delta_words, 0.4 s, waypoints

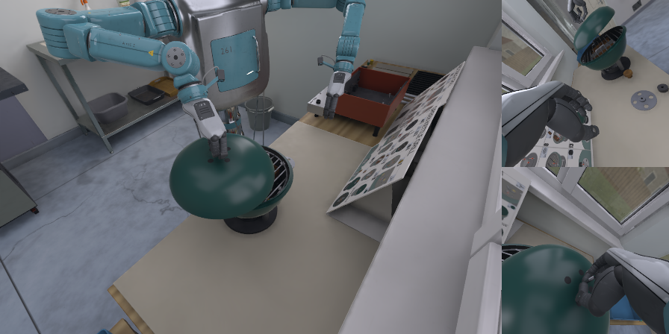R -99 392 462, 0 100 0, 45 0 -89, 0, tips 18 38 106, 19 53 108, 6 45 63. L 257 490 789, -4 100 -9, 33 10 94, 30, tips 15 -24 125, 24 -69 126, 6 -69 125. Base. Camera 1492, -4 68 73, 100 5 0

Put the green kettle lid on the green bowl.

R right 48 down 9 away 55 ccw 6t503519488i504483487m500500500 L down 1 close 1t500500500i500500500m500499500 B500500500
